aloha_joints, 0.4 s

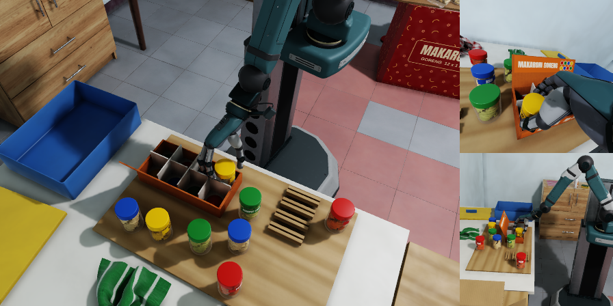R joints 90 28 123 -18 38, 94 -552 874, 37 -25 -89, -49 -87 4, 62, tips 15 8 125, 21 85 126, 4 86 126. Torso joints 578. Base. Camera 429 -975 1632, -37 49 -79, 79 61 0
[1.569, 0.490, 2.151, -0.307, 0.665, 0.65, 0.015, 0.008, 0.125, 0.021, 0.085, 0.126, 0.004, 0.086, 0.126, 0.578, 0.000, 0.000, 0.000]

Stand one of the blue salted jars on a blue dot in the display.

[1.566, 0.428, 2.144, -0.238, 0.664, 0.63, 0.015, 0.009, 0.125, 0.021, 0.085, 0.125, 0.004, 0.085, 0.126, 0.578, 0.000, 0.000, 0.000]
